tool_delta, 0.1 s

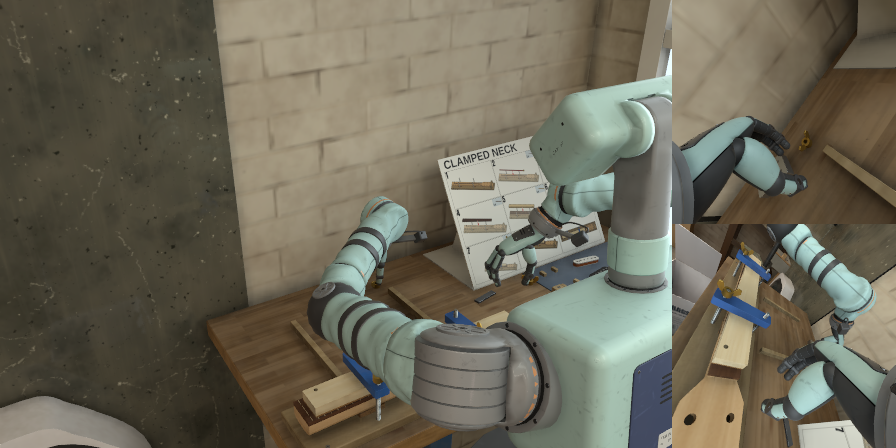R 316 654 1034, 0 100 -1, -100 0 7, 38, tips 13 14 105, 18 65 105, 3 65 105. L 58 712 1169, 1 100 -1, 30 -2 -95, 40, tips 13 -13 105, 17 -65 105, 3 -65 105. Base. Camera 775, -2 45 89, 100 4 0

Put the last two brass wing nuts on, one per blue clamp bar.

R459480516500500533499t500500500i500500500m500500500 L520465515502500494500t500501500 B500500500
